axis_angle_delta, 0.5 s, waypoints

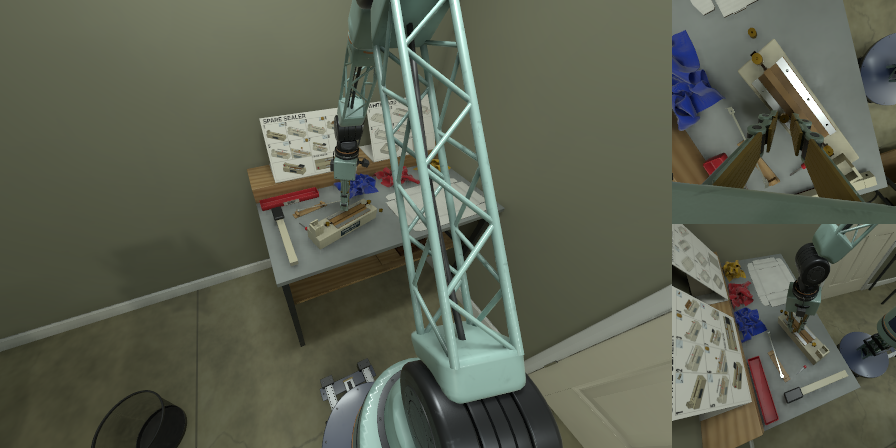R 786 -156 111, 0 0 -100, -86 51 0, 27. Camera 55 180 792, 65 -26 -71, -37 -93 0

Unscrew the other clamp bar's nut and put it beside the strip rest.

position: -0.1 0.0 -1.0; rotation: -0.13 -0.98 0.12 0.1
